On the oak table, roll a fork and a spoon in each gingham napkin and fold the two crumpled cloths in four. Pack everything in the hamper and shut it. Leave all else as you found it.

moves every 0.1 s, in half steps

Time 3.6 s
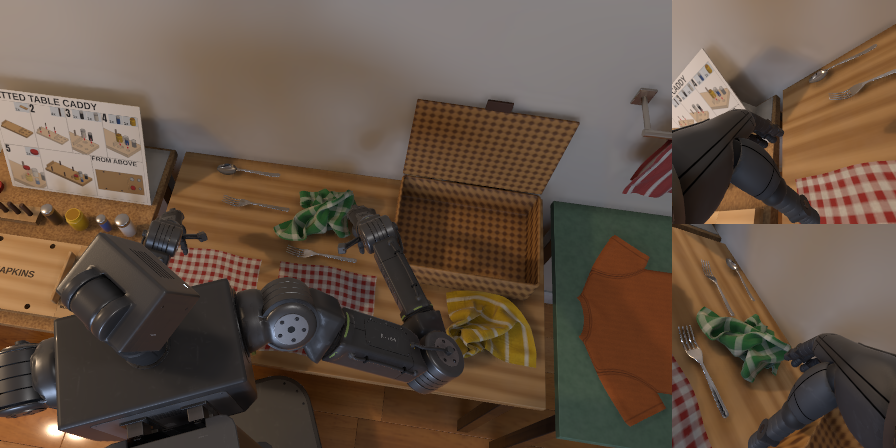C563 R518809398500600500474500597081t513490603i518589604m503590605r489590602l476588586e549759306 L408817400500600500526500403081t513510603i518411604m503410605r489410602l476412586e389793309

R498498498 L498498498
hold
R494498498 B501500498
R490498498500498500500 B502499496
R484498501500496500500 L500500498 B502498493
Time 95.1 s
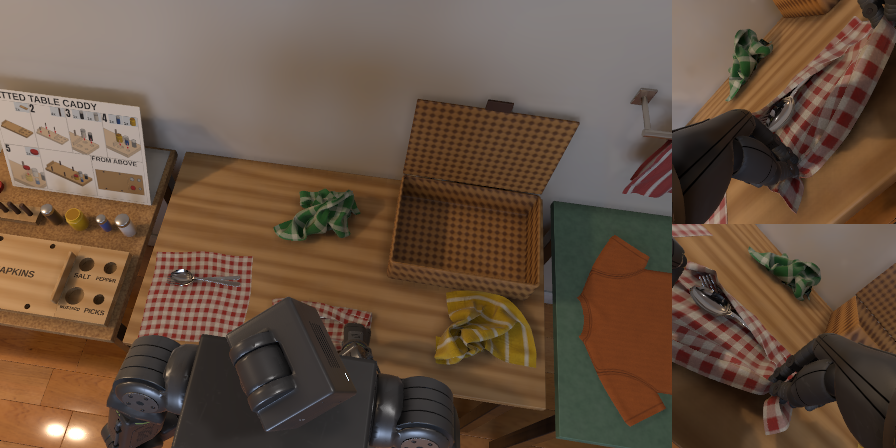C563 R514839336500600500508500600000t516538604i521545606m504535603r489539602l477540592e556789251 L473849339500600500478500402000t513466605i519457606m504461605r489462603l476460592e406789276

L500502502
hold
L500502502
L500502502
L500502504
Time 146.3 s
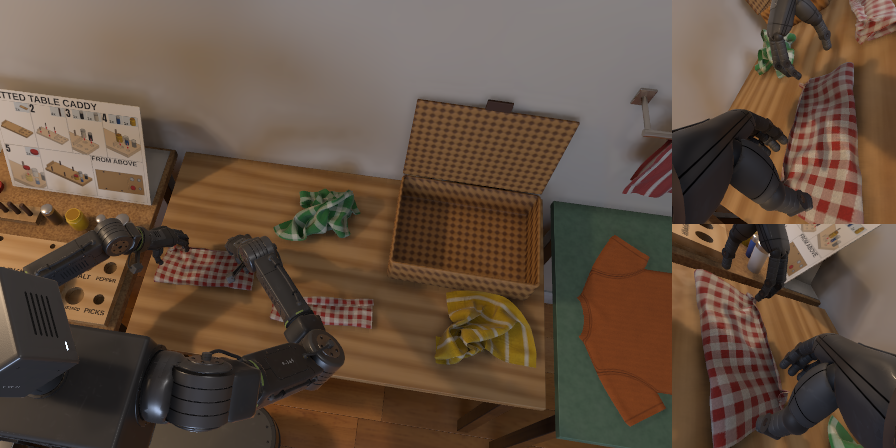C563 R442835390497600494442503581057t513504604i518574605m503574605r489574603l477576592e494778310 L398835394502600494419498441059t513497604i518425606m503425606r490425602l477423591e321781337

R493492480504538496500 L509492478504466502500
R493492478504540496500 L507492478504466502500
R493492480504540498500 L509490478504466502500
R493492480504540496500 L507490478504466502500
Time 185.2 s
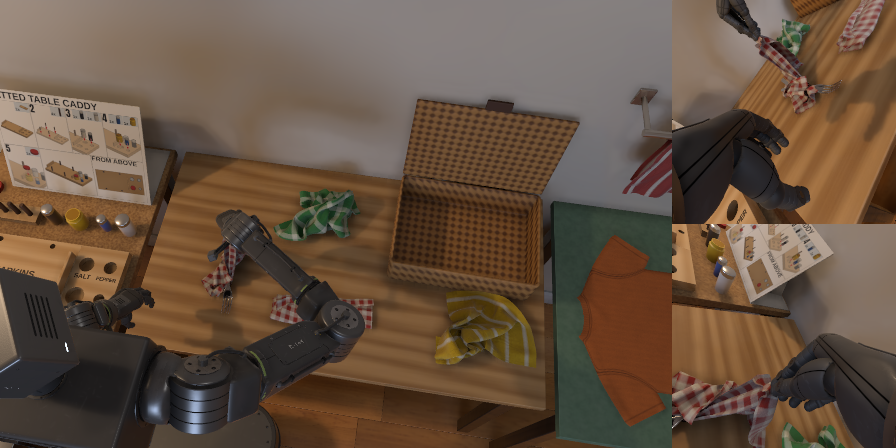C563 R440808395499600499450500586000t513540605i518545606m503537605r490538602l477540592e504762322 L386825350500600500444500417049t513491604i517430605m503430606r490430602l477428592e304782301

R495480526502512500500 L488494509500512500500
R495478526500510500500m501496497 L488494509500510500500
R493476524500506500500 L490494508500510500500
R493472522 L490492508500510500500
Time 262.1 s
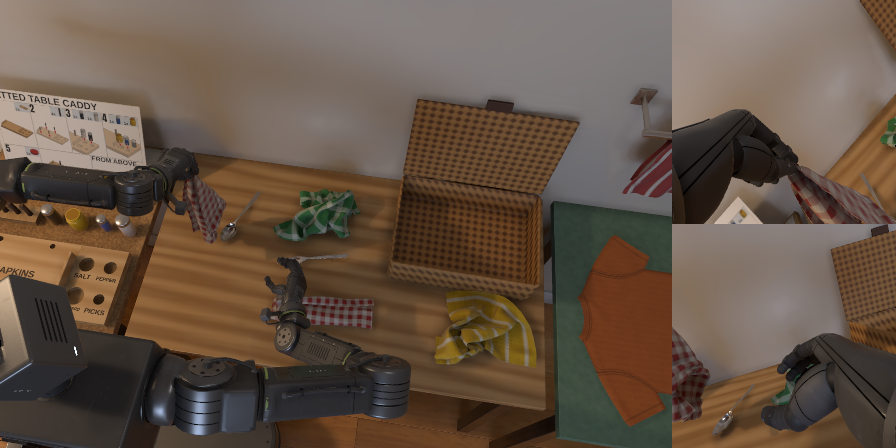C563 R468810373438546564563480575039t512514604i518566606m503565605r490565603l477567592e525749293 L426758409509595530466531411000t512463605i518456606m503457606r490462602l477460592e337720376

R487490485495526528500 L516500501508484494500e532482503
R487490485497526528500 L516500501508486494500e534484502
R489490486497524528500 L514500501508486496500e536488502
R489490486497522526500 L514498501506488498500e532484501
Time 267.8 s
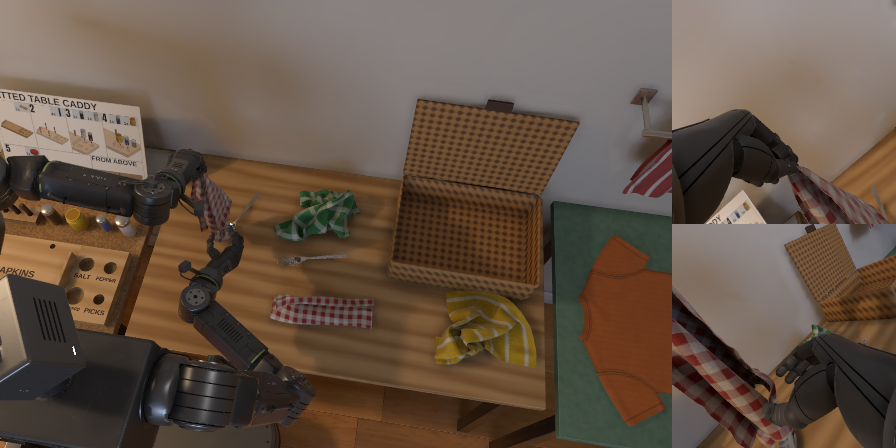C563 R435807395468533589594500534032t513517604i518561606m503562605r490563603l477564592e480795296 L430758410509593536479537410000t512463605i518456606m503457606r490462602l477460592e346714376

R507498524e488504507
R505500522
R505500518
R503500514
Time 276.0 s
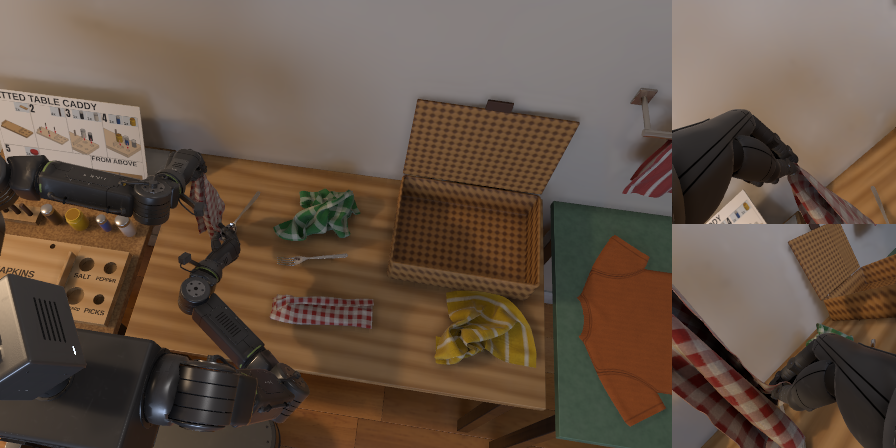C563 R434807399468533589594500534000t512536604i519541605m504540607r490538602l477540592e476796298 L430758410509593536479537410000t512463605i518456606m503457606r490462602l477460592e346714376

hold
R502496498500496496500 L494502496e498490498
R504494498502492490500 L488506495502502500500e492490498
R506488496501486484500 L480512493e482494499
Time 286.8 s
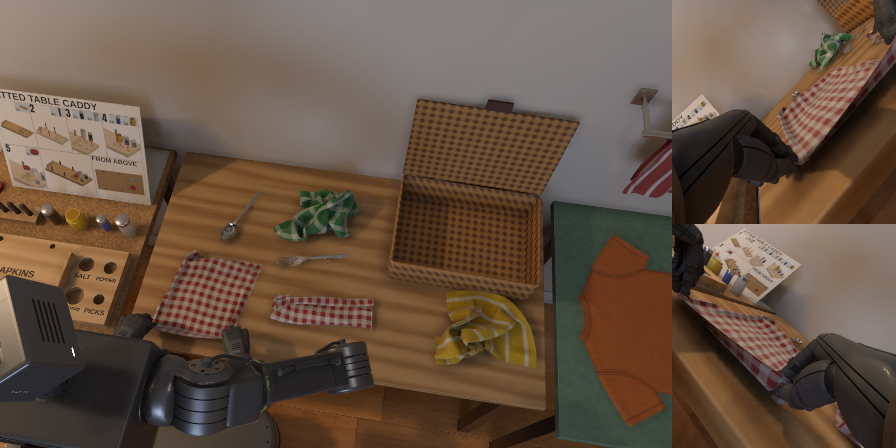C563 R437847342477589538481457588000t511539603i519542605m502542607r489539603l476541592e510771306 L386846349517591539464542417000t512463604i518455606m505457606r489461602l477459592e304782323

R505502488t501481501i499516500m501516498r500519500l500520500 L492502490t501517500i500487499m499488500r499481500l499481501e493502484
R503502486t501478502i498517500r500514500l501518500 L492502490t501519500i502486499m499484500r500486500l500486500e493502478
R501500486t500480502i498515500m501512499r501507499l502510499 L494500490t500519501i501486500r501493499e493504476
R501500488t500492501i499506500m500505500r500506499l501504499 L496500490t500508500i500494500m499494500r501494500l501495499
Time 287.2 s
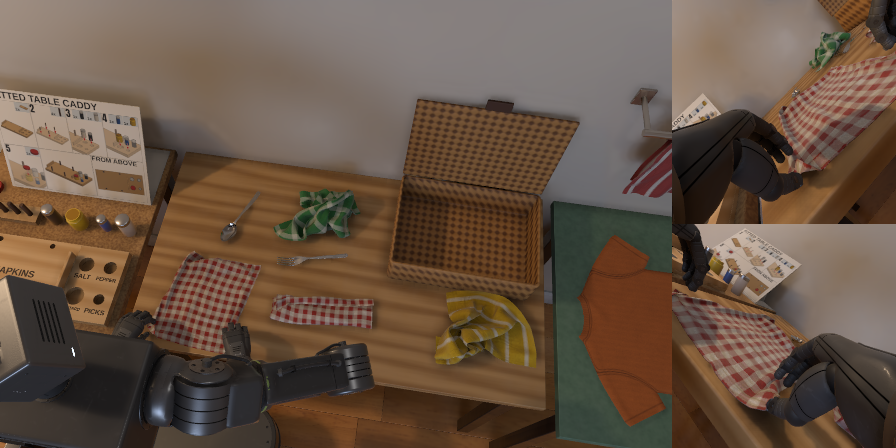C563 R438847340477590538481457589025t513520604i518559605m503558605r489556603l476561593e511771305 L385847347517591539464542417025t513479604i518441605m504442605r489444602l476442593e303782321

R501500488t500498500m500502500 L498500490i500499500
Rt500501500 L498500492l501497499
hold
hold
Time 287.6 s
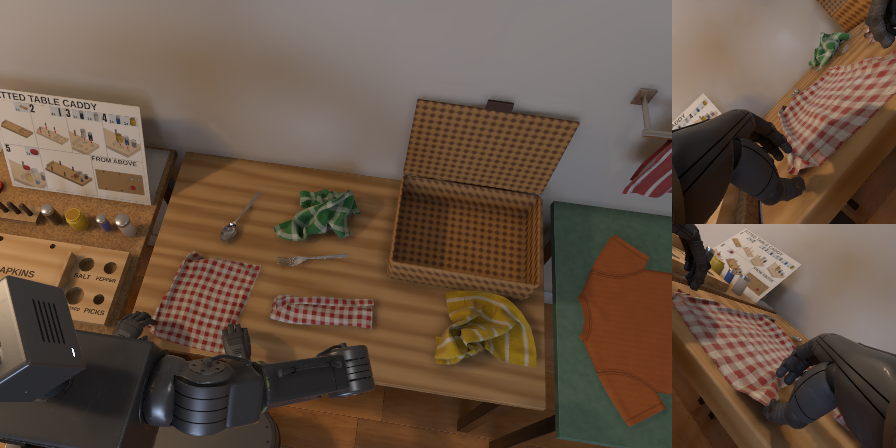C563 R438847339477590538481457589029t513518604i518560605m503560605r489560602l477562592e511771304 L385847346517591539464542417029t513482604i518440605m503440606r490440603l477439592e302782319

hold
hold
hold
L502500500
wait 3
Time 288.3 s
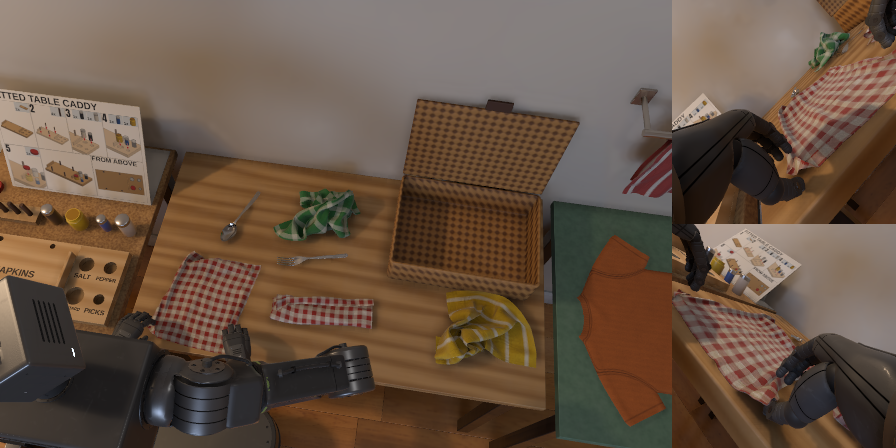C563 R438847339477590538481457589029t513518604i518560605m503560605r489560602l477562592e511771304 L385847346517591539464542417029t513482604i518440605m503440606r490440603l477438592e302783319

R497498486 L497500488
R497494476 L495496478
R498484466e509498476 L493488468e489498476
R502470464e518490463 L490478464e483494467
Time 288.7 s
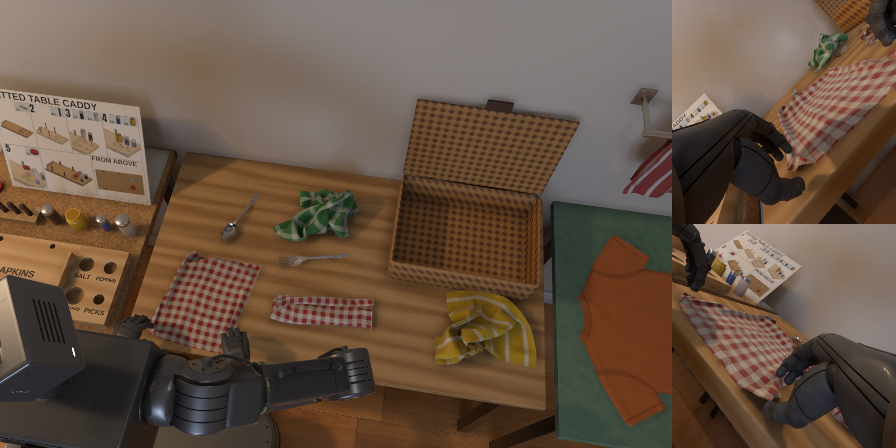C563 R438846335477590538481458589029t513518604i518560605m503560605r489560602l477562592e511771302 L384846343516591539464542417029t513482604i518440605m503440606r490440603l477438592e302783318

R507456472500502500500 L489466470e479490469
R511446481500502498500 L487456479e473484471
R516444501498502496500 L488450493498502500500e471478477
R521446515498502494500 L490446502496504502500
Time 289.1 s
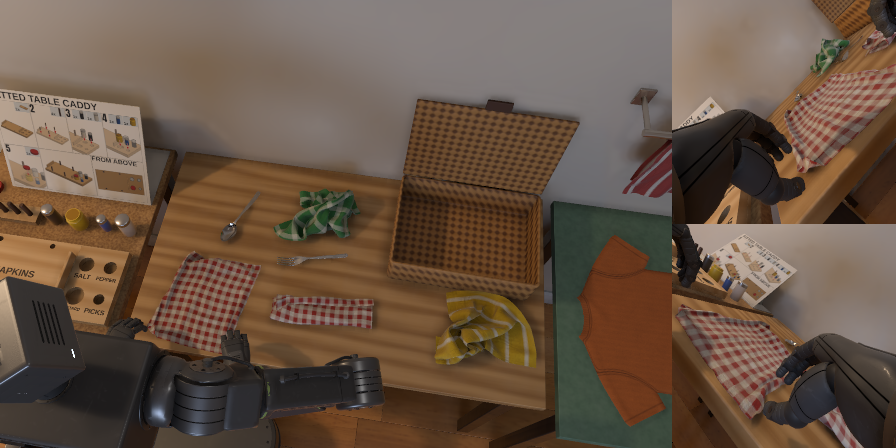C563 R440838333479590538482458589029t513518604i518560605m503560605r489560602l477562592e515767298 L383839340517591538464542417029t513482604i518440605m503440606r490440603l477438592e298780313

R523450527498502494500 L490446510492508502500
R523452531498502492500 L491448516492510504500
R523452533498502492500 L493448518492510504500
R523452533498504492500 L493448520492510504500
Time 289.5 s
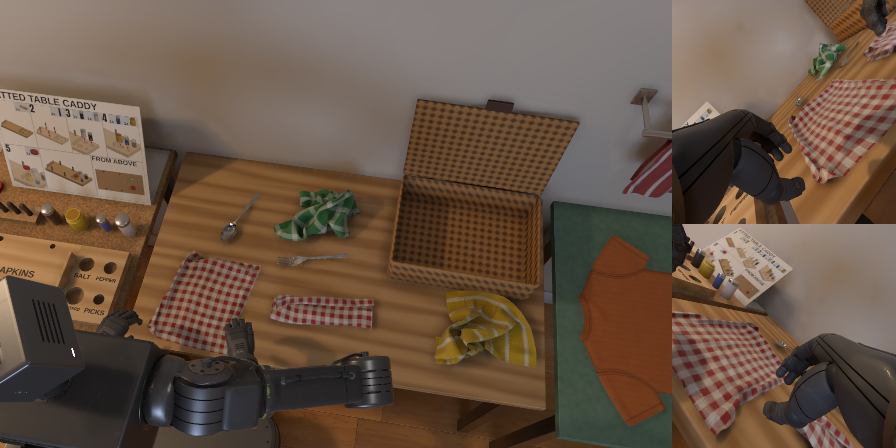C563 R444830338483592536481461590029t513518604i518560605m503560605r489560602l477562592e519760297 L381831343516593533458537417029t513482604i518440605m503440606r490440603l477438592e293775315

R525452533498504492500 L493448520492510504500
R525452531498504492500 L493448520490510504500
R525452533498502492500 L493448520490510504500
R523452531498502492500 L491448520490510504500
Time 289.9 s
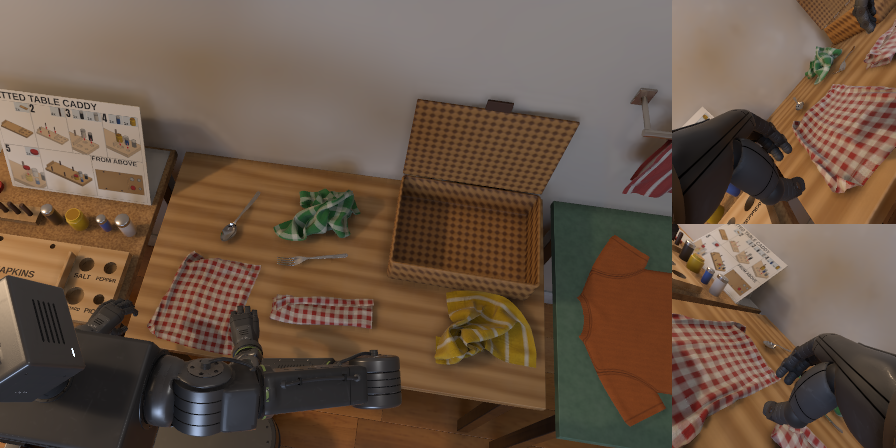C563 R448823343488593535481463591029t513518604i518560605m503560605r489560602l477562592e523754296 L380823346515595527453531417029t513482604i518440605m503440606r490440603l477438592e289770318

R523454531498502492500 L491450518492510504500
R521458527498502494500 L493456516494510504500
R519464523498502494500 L495470512
R513472517498502496500 L498484508498504502500
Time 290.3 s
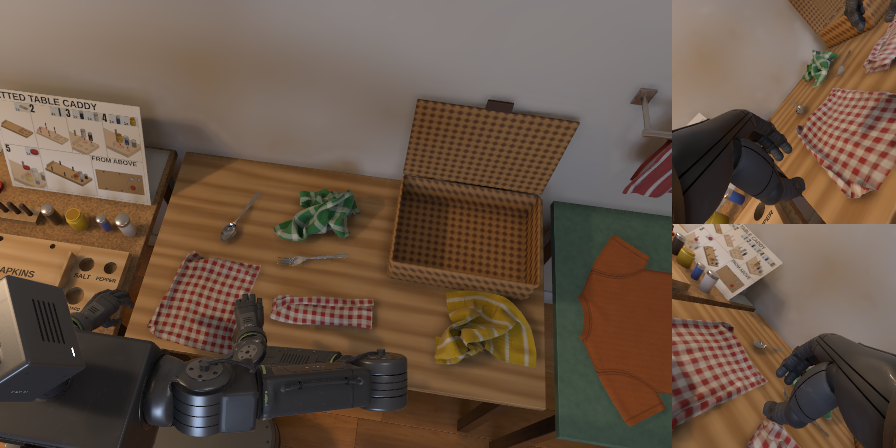C563 R452816348492594534481465592029t513518604i518560605m503560605r489560602l477562592e525749295 L379816349514596523449527419029t513482604i518440605m503440606r490440603l477438592e287764321

R508482510 L498494502
hold
R502496500
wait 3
R496496504504500502500
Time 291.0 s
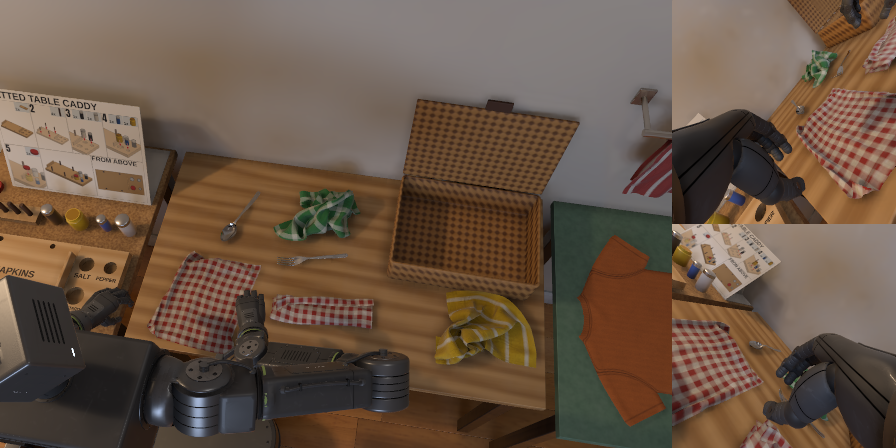C563 R453815349492594533481466592029t513518604i518560605m503560605r489560602l477562592e526747295 L379816349514596523448527419029t513482604i518440605m503440606r490440603l477438592e286764322

R489490517508498510500
R478480537519492521500
R466472556525484533500
R455464568530474543500
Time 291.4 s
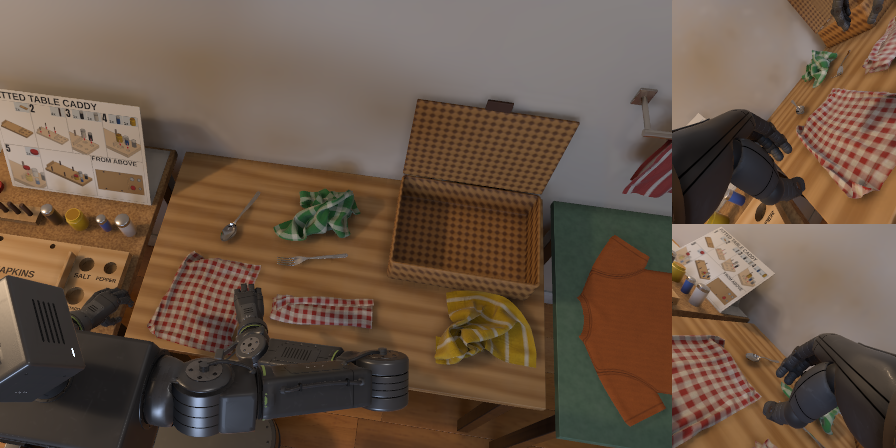C563 R450812354483590540481457588029t513518604i518560605m503560605r489560602l477562592e525747296 L379816349514596523448527419029t513482604i518440605m503440606r490440603l477438592e286764322

R447462568528462547500
R445470563522452543500
R454488554510444534500
R474518547493442516500
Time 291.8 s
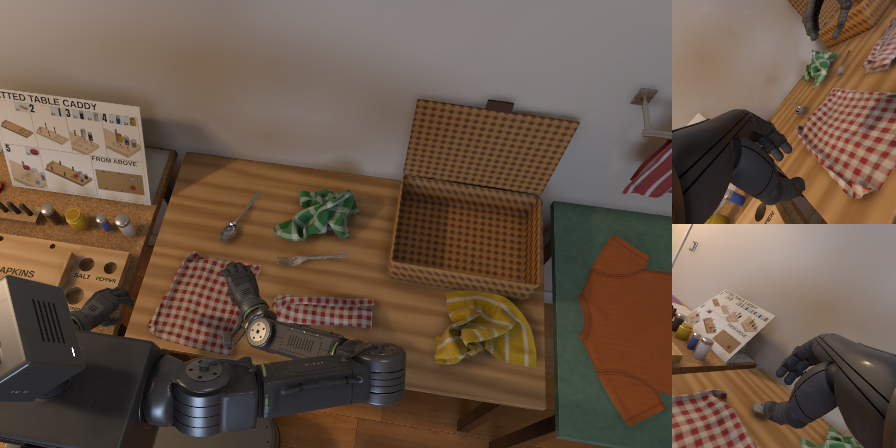C563 R440807365453576544475441576029t513518604i518560605m503560605r489560602l477562592e524749299 L379816349514596523448527419029t513482604i518440605m503440606r490440603l477438592e286764322

R506548546476450497500e489510531
R546576554461466476500e489510529
R589592568454490458500e489510527
R628594584452516446500e487510529
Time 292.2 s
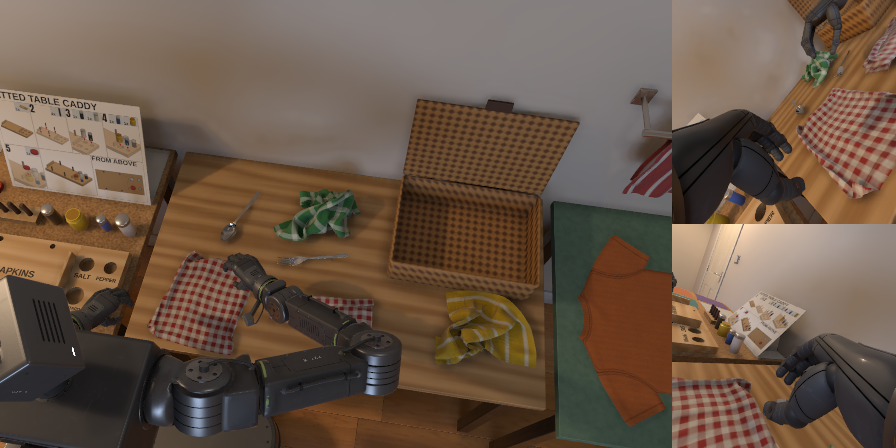C563 R444817373450585519454456577029t513518604i518560605m503560605r489560602l477562592e522751304 L379816349514596523448527419029t513482604i518440605m503440606r490440603l477438592e286764322

R656582595457540442500e489508523
R673560598467556443500e489510519
R672538594480564447500e491510514
R656516581490564456500e493508512
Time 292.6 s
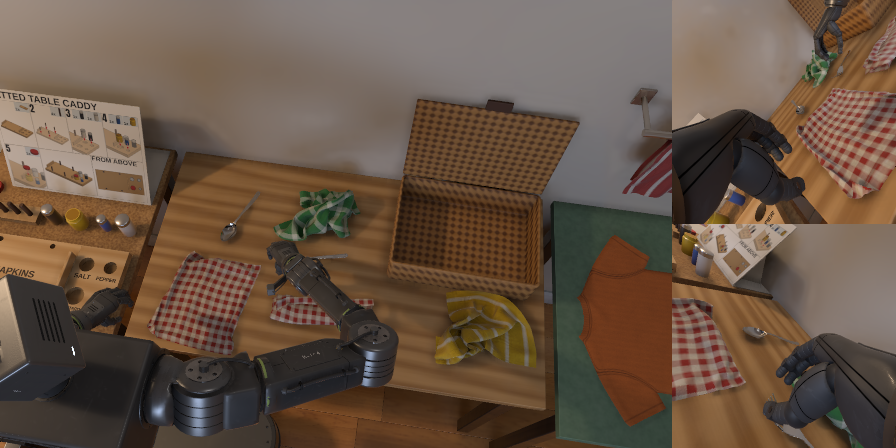C563 R470829387481598507465487593029t513518604i518560605m503560605r489560602l477562592e521751308 L379816349514596523448527419029t513482604i518440605m503440606r490440603l477438592e286763322

R623504563498554466500e494506510
R584496540501538478500e496506506
R545496520e496504504
R518496507502510494500
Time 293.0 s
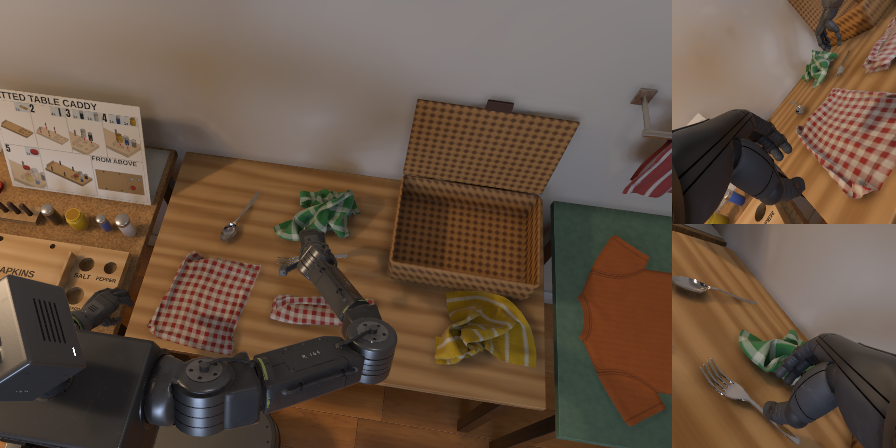C563 R487830396497600508487492599029t513518604i518560605m503560605r489560602l477562592e520752309 L379816349514596523448527419029t513482604i518440605m503440606r490440603l477438592e286764322

hold
hold
hold
hold
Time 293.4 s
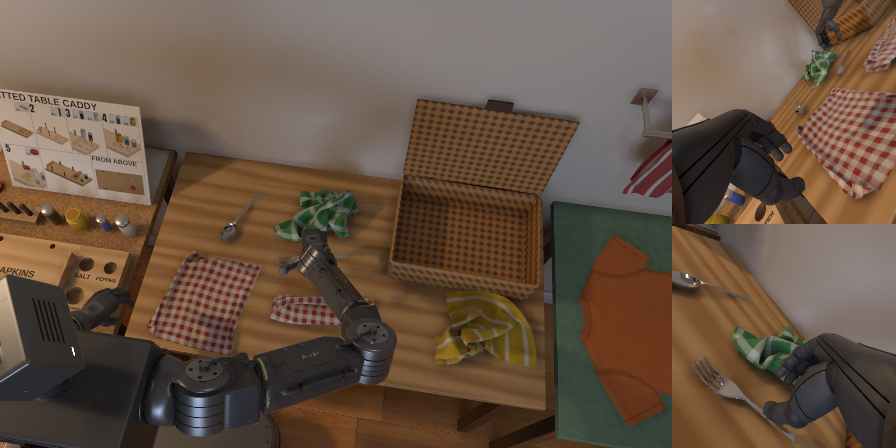C563 R488830396499600509489491599029t513518604i518560605m503560605r489560602l477562592e520753309 L379816349514596523448527419029t513482604i518440605m503440606r490440603l477438592e286763322

R500508500498498500500
R500518502496500498500
R502530506494500498500
R502540508492500498500
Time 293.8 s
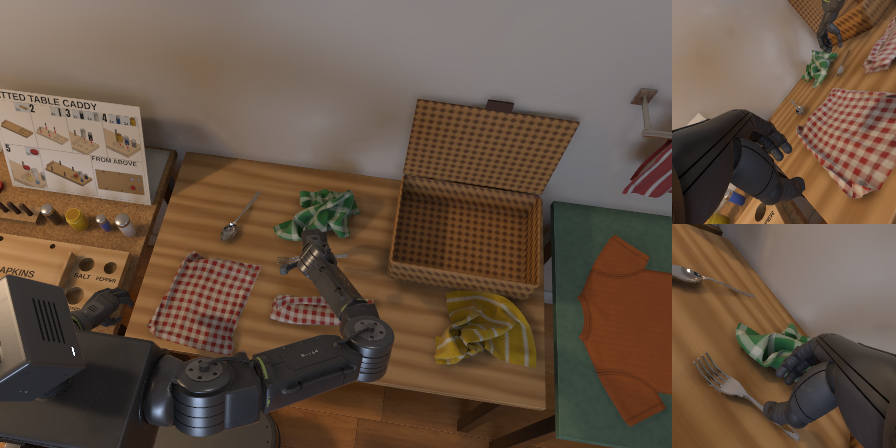C563 R488833396499600506489494599029t513518604i518560605m503560605r489560602l477562592e519753311 L379816349514596523448527419029t513482604i518440605m503440606r490440603l477438592e286763322

R502546510492500498500
R502548508490500498500
R502548508
R502548504494500498500
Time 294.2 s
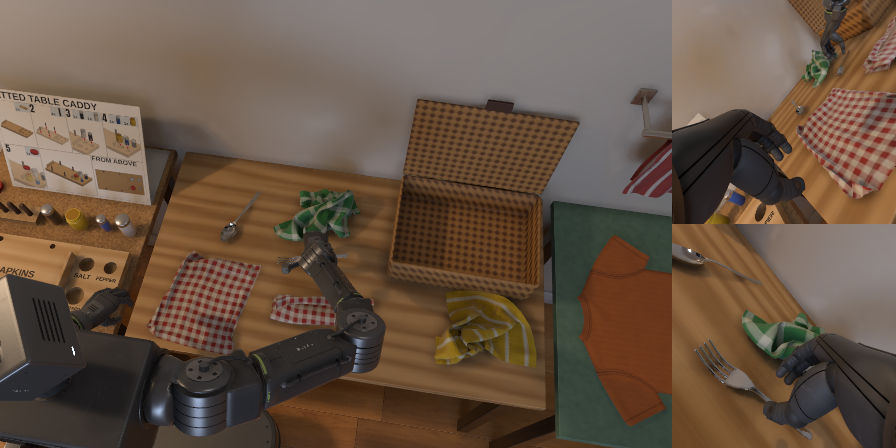C563 R489841398500600501489499599029t513518604i518560605m503560605r489560602l477562592e515756315 L379816349514596523448527419029t513482604i518440605m503440606r490440603l477438592e286763322

R500546502
R500542500
R500536498
R500528498
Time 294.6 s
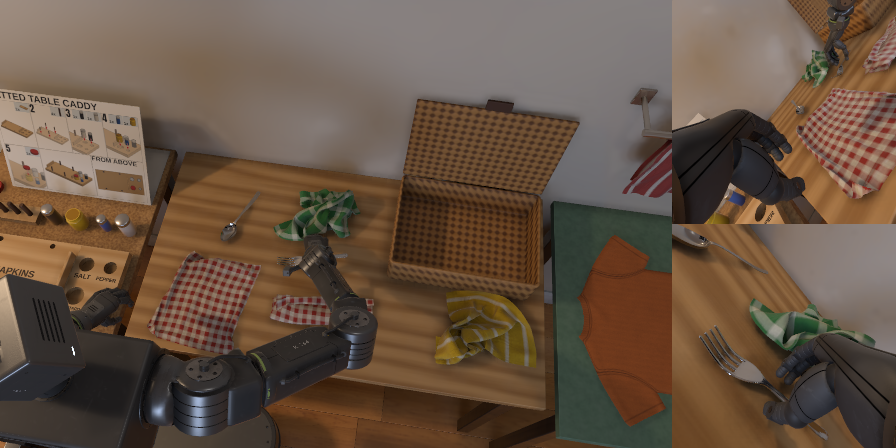C563 R489848398500600500488500599029t513518604i518560605m503560605r489560602l477562592e512760318 L379816349514596523448527419029t513482604i518440605m503440606r490440603l477438592e286763322

hold
hold
R498502498
hold
hold
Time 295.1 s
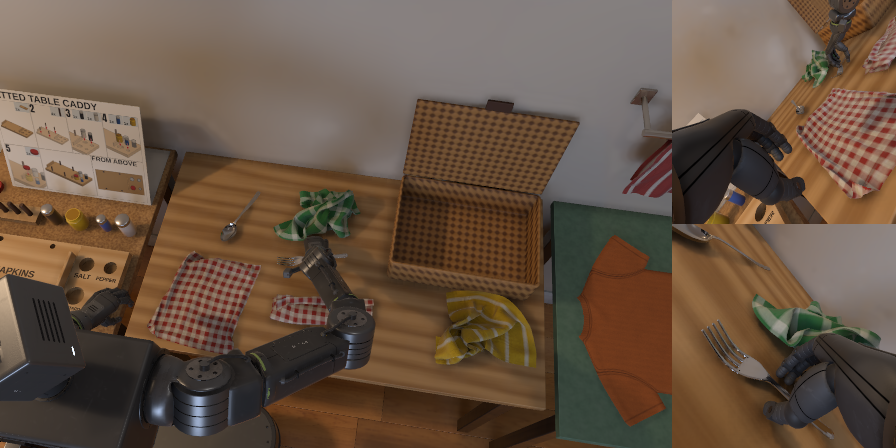C563 R489849398500600500489500599029t513518604i518560605m503560605r489560602l477562592e511761318 L379816349514596523448527419029t513482604i518440605m503440606r490440603l477438592e286763322

hold
Rt500505500i500495500m500495500r500495500l500495500
hold
Ri500495500m500495500l500495500
Rt500504500i500495500m500495500r500495500l500495500
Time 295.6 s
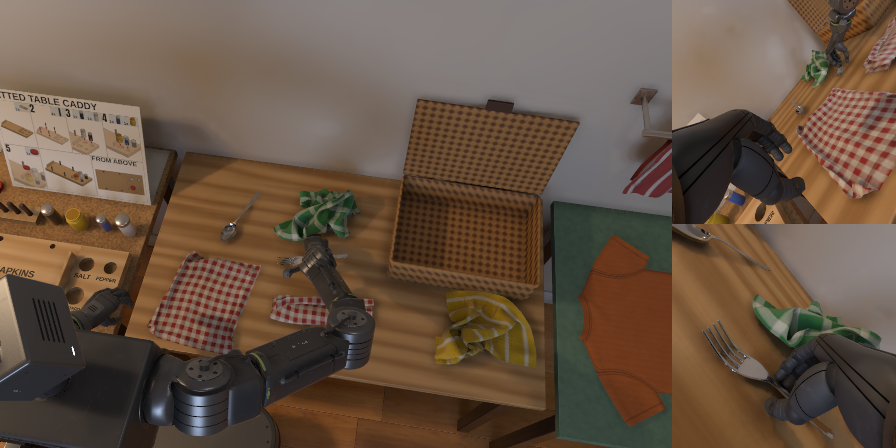C563 R489849398500600500489500599020t513523604i518555605m503555605r489556602l477557592e511761318 L379816349514596523448527419029t513482604i518440605m503440606r490440603l477438592e286763322

Rt500504500i500495500m500495500l500495500
Ri500495500m500495500r500495500l500495500
Rt500504500i500494500m500494500r500495500l500495500
Rt500504500i500495500m500495500r500495500l500495500
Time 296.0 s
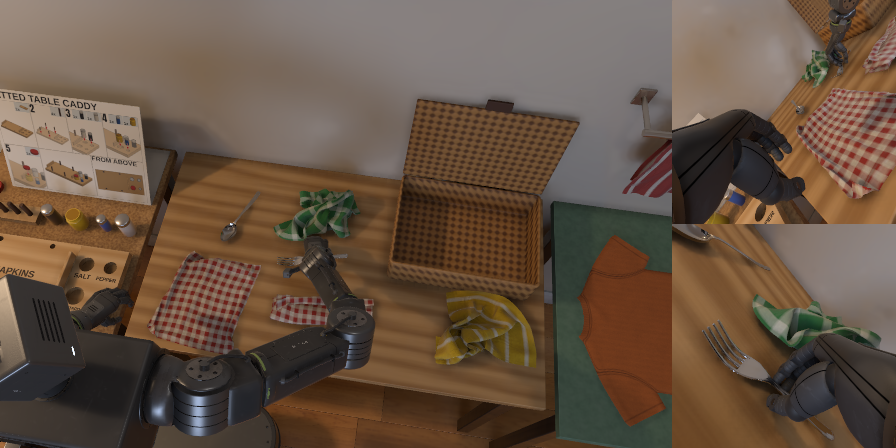C563 R489849398500600500489500599010t513527604i518550606m503549606r489551602l476551592e511761318 L379816349514596523448527419029t513482604i518440605m503440606r490440603l477438592e286763322

Rt500504500i500494500m500494500r500495500l500495500
Rt500504500i500494500m500494500r500495500l500495500
Rt500503499i500497499m500498499r500493500l500494500
Rt501511496i500495497m500498498
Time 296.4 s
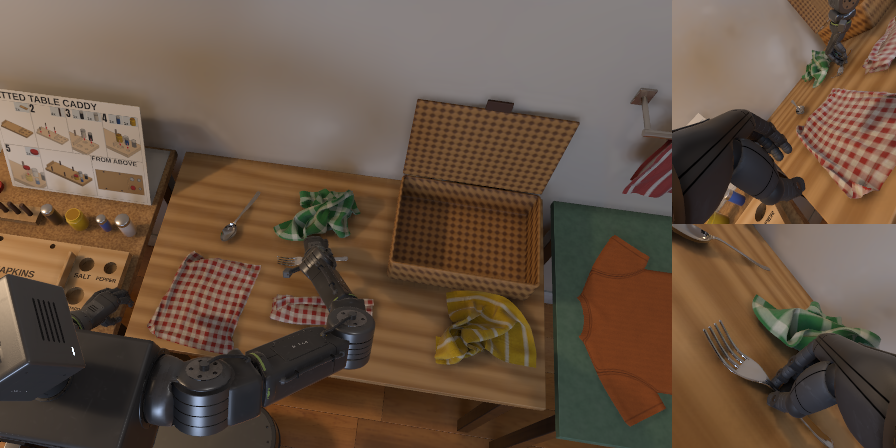C563 R489849398500600500489500599004t513528605i518545606m503545606r489544602l476545592e511761318 L379816349514596523448527419029t513482604i518440605m503440606r490440603l477438592e286763322

Rt502519492i499492496m500497497
Rt502521491i499491495m500496497r501497499l501499500
Ri499490496m501495498r501497499l501499500
Rt502512495r501497499
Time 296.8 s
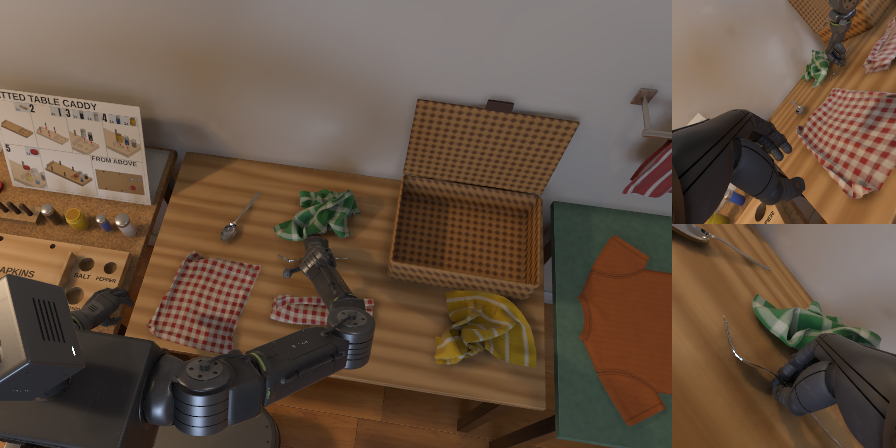C563 R489850398500600500489500599000t513538601i518544605m503542603r490540602l477542592e511761318 L379816349514596523448527419029t513482604i518440605m503440606r490440603l477438592e286763322

hold
Rt502511495i499489496m500497499l500499499
Rt500494502i499500500m499502501r500502501l500501500
Rt500502500i499496498m499500500r500501501l500499500
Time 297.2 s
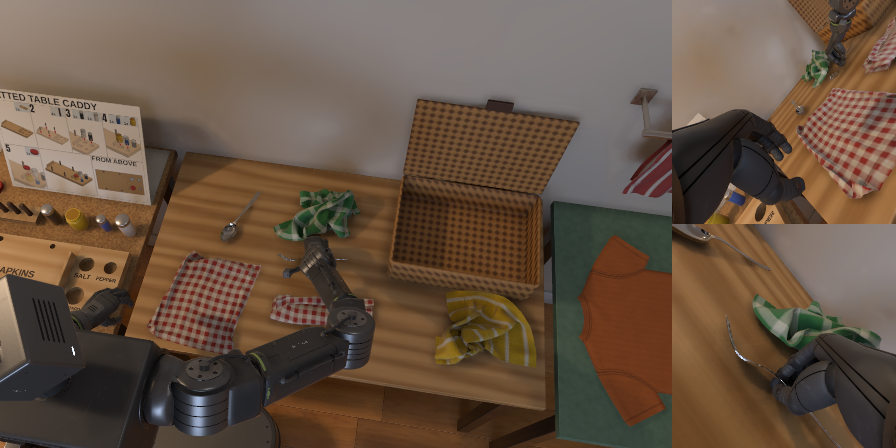C563 R489849398500600500489500599000t513538602i518544605m504542604r490538601l477541591e511761318 L379816349514596523448527419029t513482604i518440605m503440606r490440603l477438592e286763322

Rt501510496i499492496m500498499
Rt502516493i499490495m500496498r500503500l500502500
Ri499490496r500499500l500499500
hold
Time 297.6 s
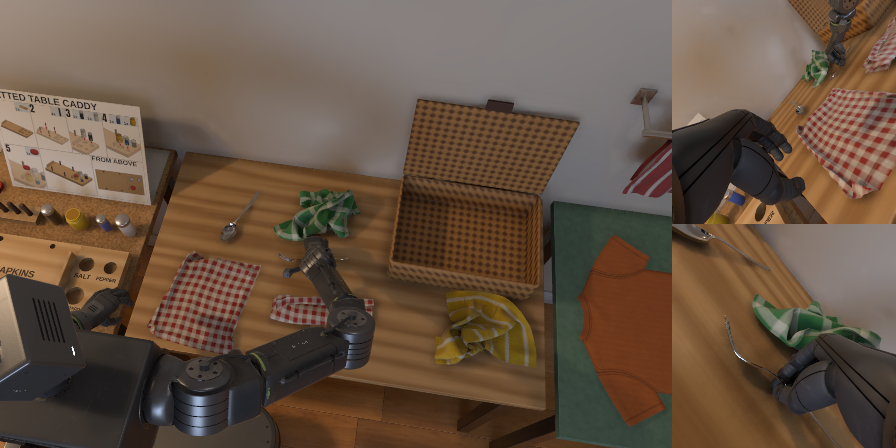C563 R489849398500600500489500599000t512538602i517544605m503541604r490541602l477542592e511761318 L379816349514596523448527419029t513482604i518440605m503440606r490440603l477438592e286763322

hold
hold
R498482498
R496464496
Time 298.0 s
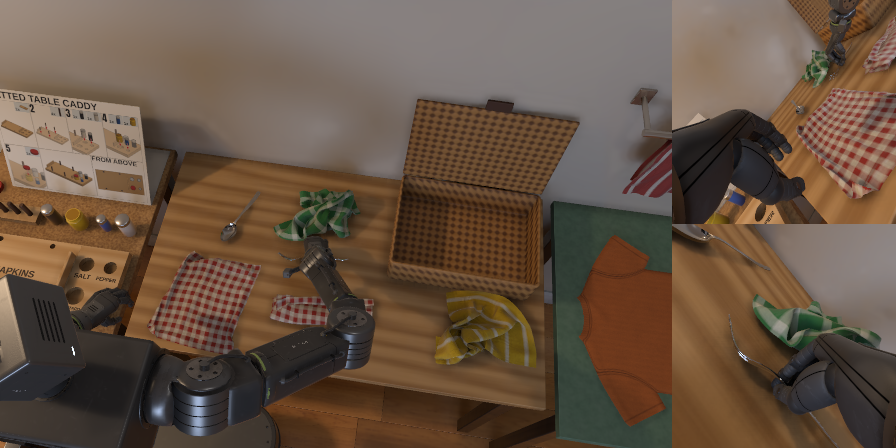C563 R489849398500600500489500599000t512539602i517544605m503541604r490539602l477540592e511761318 L379816349514596523448527419029t513482604i518440605m503440606r490440603l477438592e286763322

R490446492500502500500
R479436487502504500500
R461442478504506500500e521486477
R447454468506508502500t502507498i500492497m501499500e515498475
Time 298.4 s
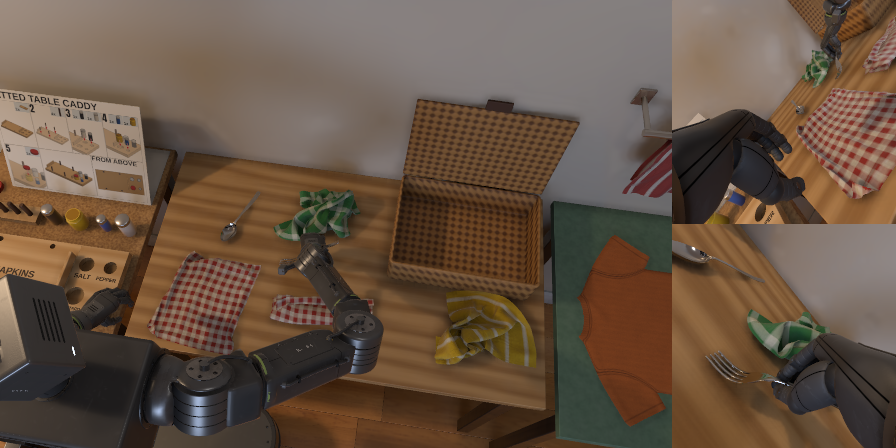C563 R486840397500600501490499600000t512539602i517544605m503541604r490539602l477540592e515758315 L379816349514596523448527419029t513482604i518440605m503440606r490440603l477438592e286763322

R434464463508510502500t502509496i500491496m501498499
R430468461510512502500t503511495i500490496
R428472461512512499500t503514494i500488495m500496498l500501500
R428472461512512499500r500502500l500503500
